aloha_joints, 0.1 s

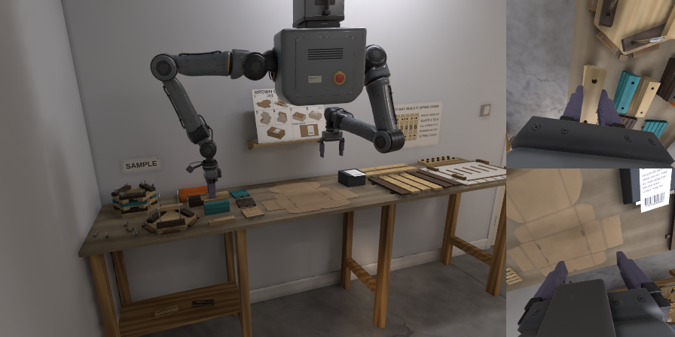R joints -25 8 -15 134 2 -108 15, 263 -184 229, 0 0 -100, 0 -100 0, 94. L joints 5 97 -88 124 -8 -27 10, 70 453 140, 0 1 -100, 99 11 0, 29. Torso joints 772. Base. Camera -1219 447 620, 95 -14 -28, -15 -99 -5
[0.094, 1.688, -1.544, 2.157, -0.135, -0.472, 0.177, 0.31, -0.438, 0.142, -0.265, 2.341, 0.043, -1.882, 0.259, 1.00, 0.772, 0.000, 0.000, 0.000]

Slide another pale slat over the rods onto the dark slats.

[0.085, 1.812, -1.518, 2.105, -0.140, -0.286, -0.062, 0.21, -0.437, 0.143, -0.266, 2.341, 0.042, -1.883, 0.260, 1.00, 0.772, 0.000, 0.000, 0.000]
